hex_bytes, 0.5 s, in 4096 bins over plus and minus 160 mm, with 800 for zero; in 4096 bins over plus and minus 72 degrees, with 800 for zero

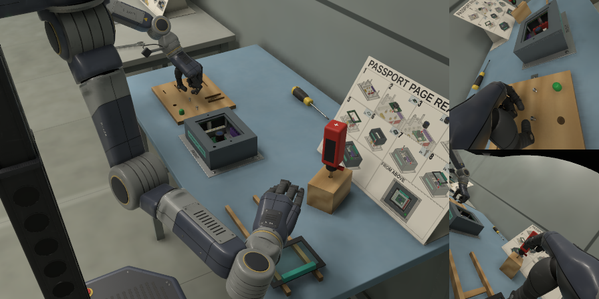R 67 693 710, 22 74 63, 25 -67 70, 96, tips 15 -12 123, 21 106 124, 4 106 125, -13 107 122, -28 104 102. L -164 802 1433, 1 100 2, -82 -1 57, 9, tips 17 -30 106, 18 -64 108, 6 -43 74, -9 -40 66, -21 -39 59. Base. Camera 845, -3 59 81, 100 6 0

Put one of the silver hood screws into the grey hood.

8008008008008008000008008008008008008008008008008008008008008008008047F892480C7F7800E9880080080080080080080180180F800800800800800800800800800
